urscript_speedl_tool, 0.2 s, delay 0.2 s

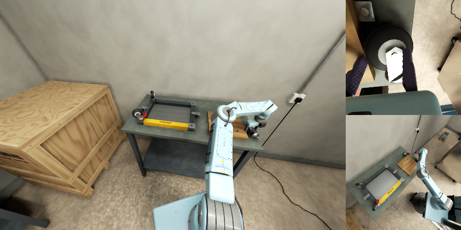R 591 595 581, 14 99 7, 99 -14 8, 62. Camera 618, 0 63 78, 100 0 0

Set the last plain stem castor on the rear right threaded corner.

speedl(in_tool([0.000, -0.002, 0.002, -0.01, 0.01, 0.00]), a=5)
rq_move(94)
